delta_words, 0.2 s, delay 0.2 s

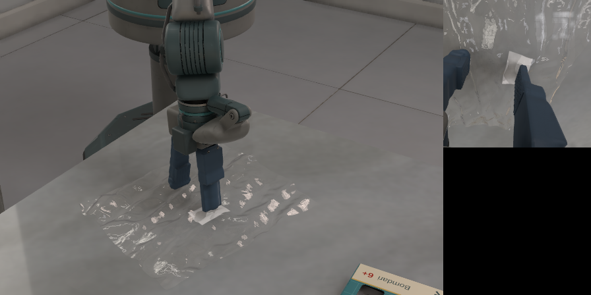R -21 650 932, 7 99 -8, 64 -11 -76, 67. Camera 1127, 0 51 86, 100 0 0

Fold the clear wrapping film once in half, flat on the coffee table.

R right 1 down 19 near 2 tipaway 0
